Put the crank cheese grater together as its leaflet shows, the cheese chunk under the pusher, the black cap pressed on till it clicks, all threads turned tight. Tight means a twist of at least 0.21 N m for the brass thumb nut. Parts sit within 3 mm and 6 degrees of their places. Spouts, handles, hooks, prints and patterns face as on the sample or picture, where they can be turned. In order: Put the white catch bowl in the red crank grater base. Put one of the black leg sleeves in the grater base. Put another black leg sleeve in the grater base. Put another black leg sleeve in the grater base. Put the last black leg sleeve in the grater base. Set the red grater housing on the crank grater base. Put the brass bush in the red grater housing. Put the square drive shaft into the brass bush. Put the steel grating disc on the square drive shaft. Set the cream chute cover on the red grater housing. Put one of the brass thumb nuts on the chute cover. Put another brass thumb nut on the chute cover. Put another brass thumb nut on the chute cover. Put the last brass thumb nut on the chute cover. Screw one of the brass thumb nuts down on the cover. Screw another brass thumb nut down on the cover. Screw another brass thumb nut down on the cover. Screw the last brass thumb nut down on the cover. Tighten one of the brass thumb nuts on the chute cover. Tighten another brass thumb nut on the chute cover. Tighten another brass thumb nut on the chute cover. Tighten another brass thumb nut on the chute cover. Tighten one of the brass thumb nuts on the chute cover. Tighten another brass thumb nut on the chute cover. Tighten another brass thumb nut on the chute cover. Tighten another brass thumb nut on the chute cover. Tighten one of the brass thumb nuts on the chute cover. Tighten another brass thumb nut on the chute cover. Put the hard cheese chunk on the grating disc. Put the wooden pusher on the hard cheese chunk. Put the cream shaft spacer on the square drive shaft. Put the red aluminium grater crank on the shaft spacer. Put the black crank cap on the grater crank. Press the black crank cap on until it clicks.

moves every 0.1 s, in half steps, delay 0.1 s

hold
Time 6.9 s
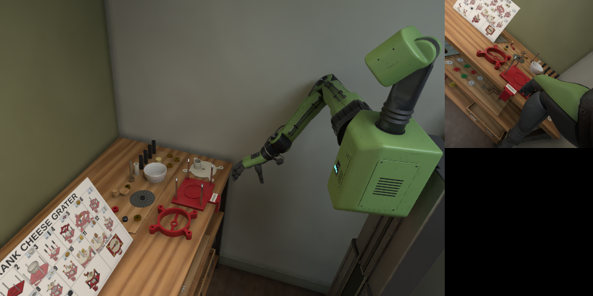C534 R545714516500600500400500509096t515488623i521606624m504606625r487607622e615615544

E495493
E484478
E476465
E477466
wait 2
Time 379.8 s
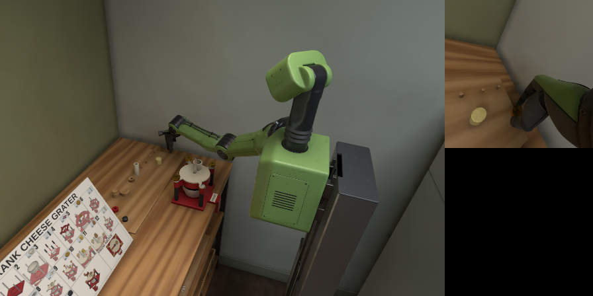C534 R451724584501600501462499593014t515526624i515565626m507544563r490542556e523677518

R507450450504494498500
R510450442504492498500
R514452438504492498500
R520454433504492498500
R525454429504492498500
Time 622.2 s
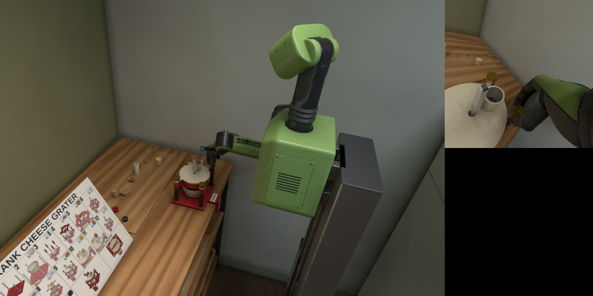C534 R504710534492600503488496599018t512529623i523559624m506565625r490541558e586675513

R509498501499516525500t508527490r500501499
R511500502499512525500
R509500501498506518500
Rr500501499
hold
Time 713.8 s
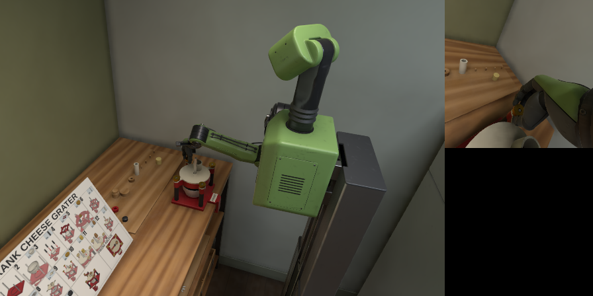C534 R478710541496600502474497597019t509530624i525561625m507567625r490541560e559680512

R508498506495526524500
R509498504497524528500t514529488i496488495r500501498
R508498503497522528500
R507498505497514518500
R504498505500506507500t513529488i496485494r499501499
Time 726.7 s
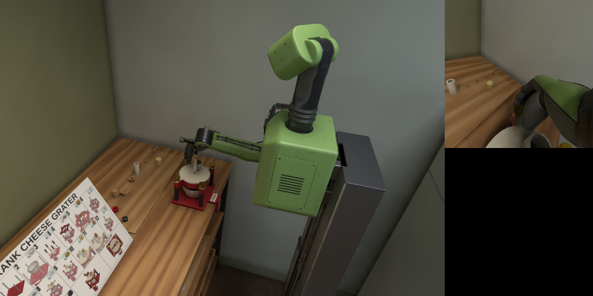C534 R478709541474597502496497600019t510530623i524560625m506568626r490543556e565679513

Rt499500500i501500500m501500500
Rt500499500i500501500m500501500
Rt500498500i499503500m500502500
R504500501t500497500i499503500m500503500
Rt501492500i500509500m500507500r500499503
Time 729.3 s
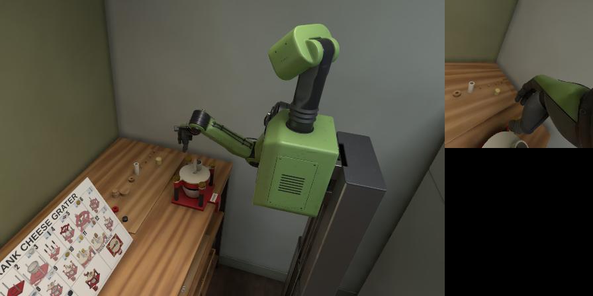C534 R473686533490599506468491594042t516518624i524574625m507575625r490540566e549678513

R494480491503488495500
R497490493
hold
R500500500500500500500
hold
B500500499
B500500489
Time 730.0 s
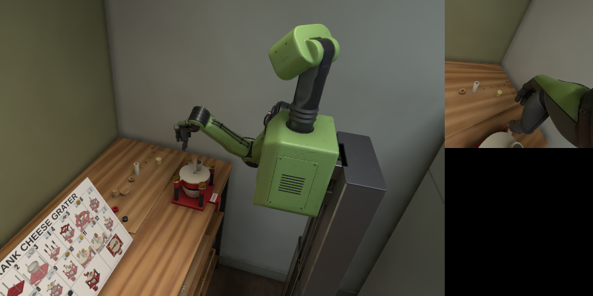C534 R472683532492599507463491592042t516518624i524574625m507575625r490540566e547678513

B500500472
B500500454
R503500502 B500500444
B500500444
B500500454
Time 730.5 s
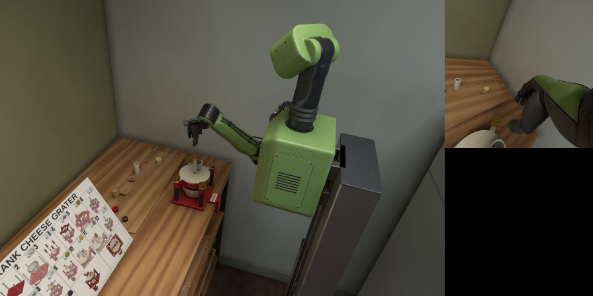C534 R486683543493599508474491596042t516518624i524574625m507575625r490540566e559678515

B500500471
hold
R496500498
hold
hold
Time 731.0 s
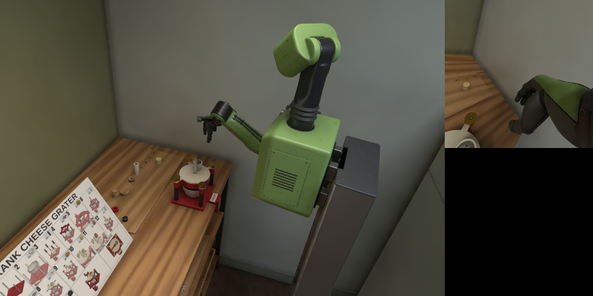C534 R498683549493599508483491598042t516518624i524574625m507575625r490540566e568678515

hold
hold
R500504496501496498500
R501510492502490495500
R504516486501484492500
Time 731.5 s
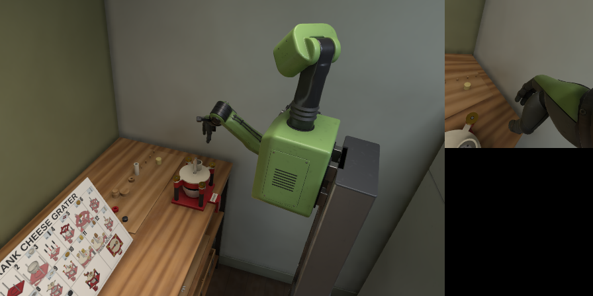C534 R498684549494599508480491598042t516518624i524574625m507575625r490540566e568679514

R506520481502480490500
R506524476503476488500
R507526475504472486500
R508528473505470485500
R508528471505470485500
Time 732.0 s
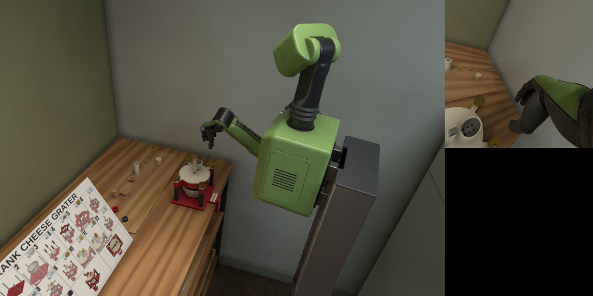C534 R500690544503599511459491591042t516518624i524574625m507575625r490540566e574682510

R508526471504470486500
R510526472504470486500
R510526472506470487500
R509524474506470487500
R510524476505474489500
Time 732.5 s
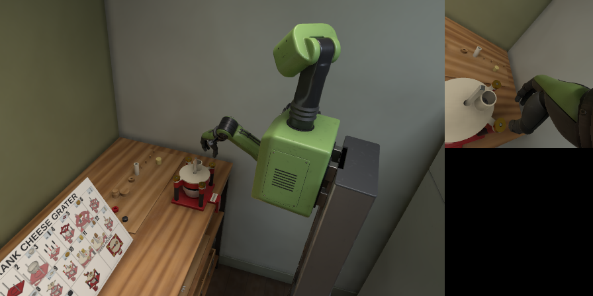C534 R503697537512598518435494575042t516518624i524574625m507575625r490540566e580684504

R508526482504478491500
R503528488502486495500
R501528494499492497500
R499520497
hold
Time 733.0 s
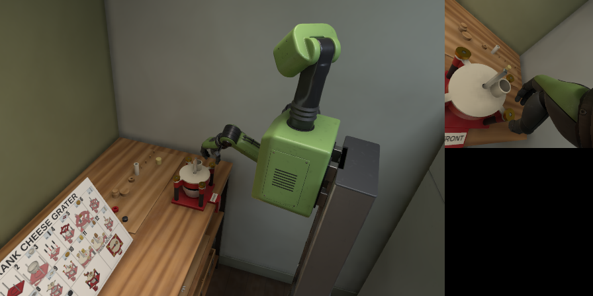C534 R505704534515596522424497565042t516518624i524574625m507575625r490540566e585686500

R500500500
hold
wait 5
R502512501502498501500t500502500i500499500m500499500
R504524500502496501500t500511499i500495500m500495499r500500498
R504528500500496500500t500503500i500499500m500498500r500499500
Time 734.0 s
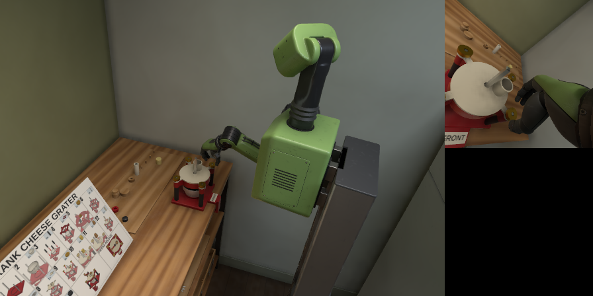C534 R505706534514596522423497564040t516519624i524574625m506575625r490540566e587685500

R501522498500496500500t500511498i499494499m500494499r500500498
R499512497t499496501i500501500m500501501r500500501
hold
hold
hold
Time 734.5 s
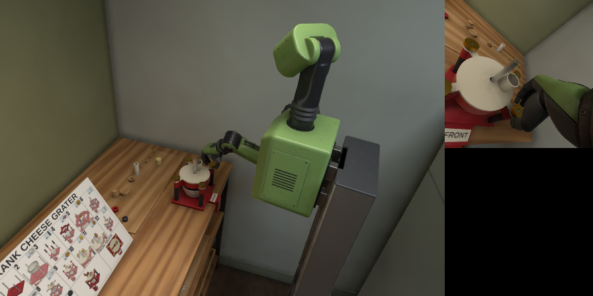C534 R505710533513597522422497562035t515522624i524572625m507572625r490540566e588685498

R500500500t500506500i500496500m500495500
hold
Rt500506500i500496500m500494500
Rt500505500i500496500m500494500
Rt500501500i500496500m500499500
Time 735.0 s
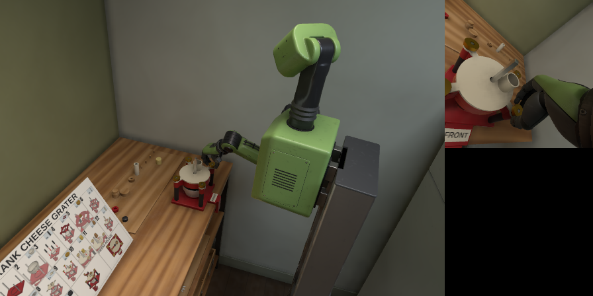C534 R505710534514597522422497562026t515527625i524568625m507567626r490540566e588685498

R500500500499502502500i500496500
R499500502496512505500t500500499i500495500
R501500503490524509500t501503499i500499500m500498499
R501500503488530512500t502515496i499496498m499492497r500500499
R501500503488530512500t503525492i498491496m499487495r500500497
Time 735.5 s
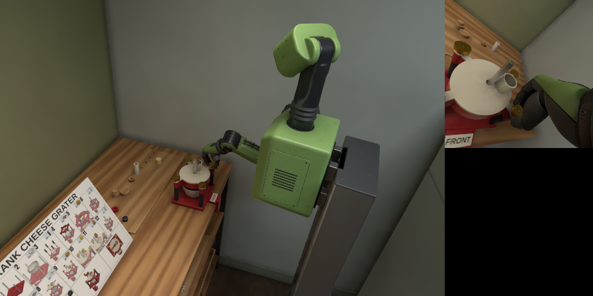C534 R505710534510598515432496573023t514527624i524564625m506567625r490540566e587685499

R503498503490528513500t504528490i498489496m499486494
R503498503490528513500t505530489i498487496m500485494r500500497
R503498503491530516500t506531488i498487496m500484494r500500497
R502498505491530516500
R503498503492528518500t508531488r500500497
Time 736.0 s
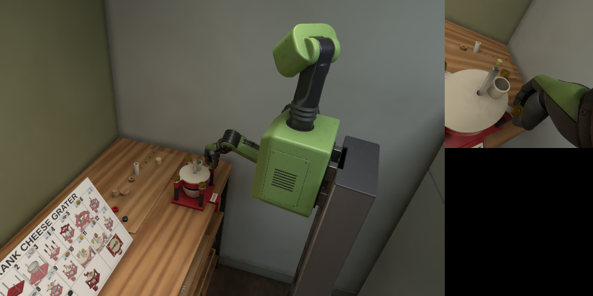C534 R505710534501600504451496587020t511529624i524563625m507566625r490540561e587685500

R503498503492528518500
R505498504491526520500t510531488r500501497
R505498502493526521500
R504498502494524524500
R504498502494520524500t512531488i497486495r500501499
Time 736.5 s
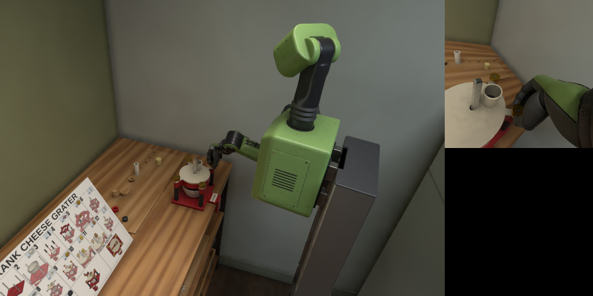C534 R506710534483599499474497597020t510529624i524563625m507565625r490541557e591683501

R504498502497512516500
hold
R499498502499502502500t514531488r500501499
hold
hold
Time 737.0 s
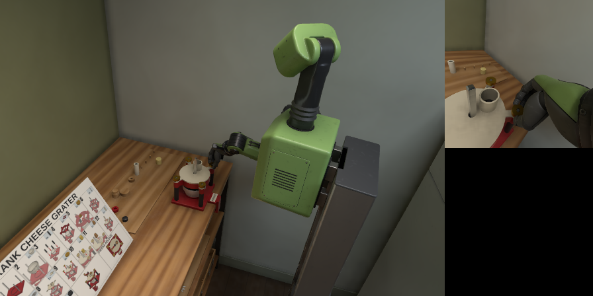C534 R506709534474596498481497598020t510529624i524563625m507565625r490543556e596681502

Rt512524492i497489496m499489495
Rt504508498i499496499m499496499
Rt500499500i500501500m500501500
Rt500498500i501502500m500502500
Rt500498500i500503500m501503500
Rt501497500i500504500m500504500
Rt504491500i500509500m500508500r500498505
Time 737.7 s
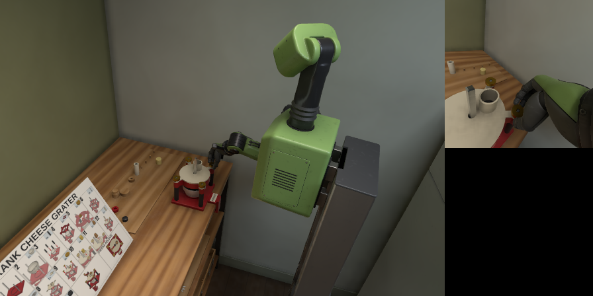C534 R506709534473596498482497598028t509525624i524567625m507569625r490543556e596681502

Rt505492500i500508500m499506500r500499505
Rt504495500r500499506
Rt502500500i499502500r500499505
Rr500499505
hold
